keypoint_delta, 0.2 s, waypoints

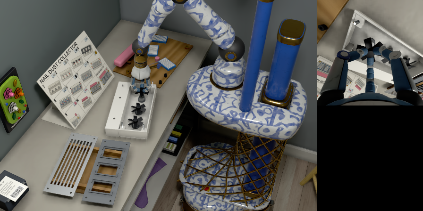R -98 1376 1488, -2 100 1, -13 1 -99, 15, tips 0 -15 145, 14 8 146, -13 8 146. Base. Camera 1462, -1 71 71, 100 1 0

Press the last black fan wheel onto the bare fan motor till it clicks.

R500500500499500496501500505t500522486i471484478m527482479 B500500500
